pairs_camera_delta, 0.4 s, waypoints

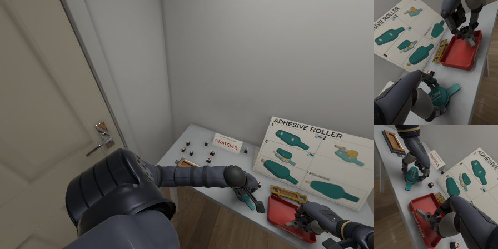R 408 351 466, 0 78 62, -4 -62 78, 0, tips 16 36 124, 16 58 125, 7 45 63, -10 43 56, -22 41 51. L 259 306 584, 0 78 63, -90 27 -33, 46, tips 15 -16 124, 24 -76 125, 6 -76 125, -10 -42 56, -22 -41 51. Camera 1435, 0 -78 -63

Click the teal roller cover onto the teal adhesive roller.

R: position x=-1 y=+0 z=+0 thumb thumb_x=+1 thumb_y=+15 thumb_z=-5 index index_x=+2 index_y=-14 index_z=-6 middle middle_x=+0 middle_y=+0 middle_z=+0 ring ring_x=+0 ring_y=+0 ring_z=+0 little little_x=+1 little_y=-1 little_z=+1 | L: position x=-1 y=+10 z=+8 rotation rx=+0.0 ry=+0.2 rz=+0.1 grip=-15 thumb thumb_x=+4 thumb_y=-47 thumb_z=-18 index index_x=-3 index_y=+26 index_z=-7 middle middle_x=-1 middle_y=+25 middle_z=-9 ring ring_x=+0 ring_y=-1 ring_z=+0 little little_x=+0 little_y=+0 little_z=+0
